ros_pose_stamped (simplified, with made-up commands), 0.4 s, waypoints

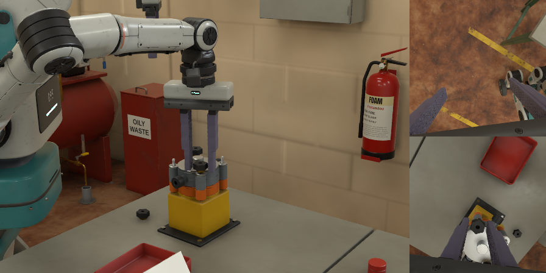R 481 -182 165, 0 0 -100, -97 25 0, 36. L 351 445 296, 0 0 -100, 0 -100 0, 128. Camera 484 -1299 572, 1 95 -30, 100 -1 -2
right_pose: {position: {x: 0.4813, y: -0.1817, z: 0.1649}, orientation: {x: -0.613, y: 0.790, z: -0.002, w: 0.000}}
right_gripper: {position: 0.0361}
left_pose: {position: {x: 0.3507, y: 0.4448, z: 0.2958}, orientation: {x: 1.000, y: 0.000, z: 0.000, w: 0.001}}
left_gripper: {position: 0.1280}

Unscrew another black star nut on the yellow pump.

right_pose: {position: {x: 0.4812, y: -0.1818, z: 0.1654}, orientation: {x: -0.607, y: 0.795, z: -0.002, w: -0.001}}
right_gripper: {position: 0.0001}
left_pose: {position: {x: 0.3507, y: 0.4447, z: 0.2957}, orientation: {x: 1.000, y: 0.000, z: 0.000, w: 0.000}}
